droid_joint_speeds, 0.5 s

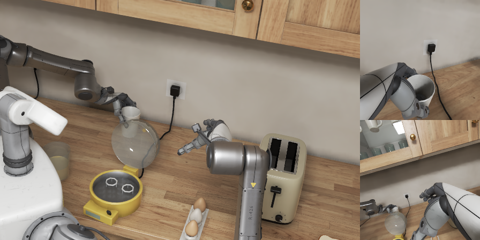R joints 57 37 2 111 -96 86 -123, 511 -62 1328, -19 78 -60, 93 34 16, 104, tips 9 -10 133, 25 112 135, 7 113 135, -11 113 131. L joints 50 102 -69 102 -109 22 -94, 599 493 1020, 37 -44 -82, -77 -64 1, 61, tips 12 -13 134, 26 -90 136, 6 -91 136, -11 -87 131. Torso joints 752. Camera -181 -1034 2172, 46 70 -55, 86 -50 8

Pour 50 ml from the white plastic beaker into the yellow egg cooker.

[0.00, 0.00, 0.00, 0.00, 0.00, 0.00, 0.00, 0.00, 0.000, 0.000, 0.000, 0.000, 0.000, 0.000, 0.000, 0.000, 0.000, 0.000, 0.000, 0.000, -0.10, -0.10, 0.03, -0.03, -0.31, -0.04, 0.26, 0.55, 0.000, 0.000, 0.000, 0.000, 0.000, 0.000, 0.000, 0.000, 0.000, 0.000, 0.000, 0.000, 0.000]
